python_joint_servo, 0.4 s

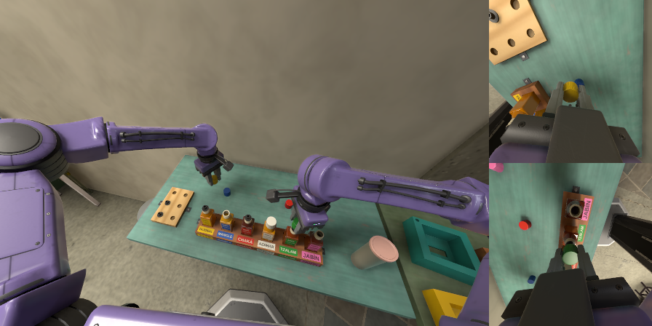R joints 102 51 91 134 -41 -112 -161, 340 -126 910, 0 0 -100, -98 -19 0, 28. L joints 122 33 50 98 -43 -79 122, 520 163 851, 1 0 -100, 76 -65 1, 28. Torso joints 644. Base. Head 5 46. Camera 130 7 1361, 69 6 -72, 9 -100 0
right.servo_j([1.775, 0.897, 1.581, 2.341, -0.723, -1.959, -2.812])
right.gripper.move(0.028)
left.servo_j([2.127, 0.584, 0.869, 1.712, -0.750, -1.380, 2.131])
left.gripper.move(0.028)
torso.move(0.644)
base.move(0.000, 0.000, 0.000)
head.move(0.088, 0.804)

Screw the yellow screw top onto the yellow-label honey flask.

right.servo_j([1.775, 0.897, 1.581, 2.341, -0.724, -1.959, -2.811])
right.gripper.move(0.019)
left.servo_j([2.508, 0.691, 0.758, 2.115, -0.610, -1.383, 2.713])
left.gripper.move(0.018)
head.move(0.090, 0.804)
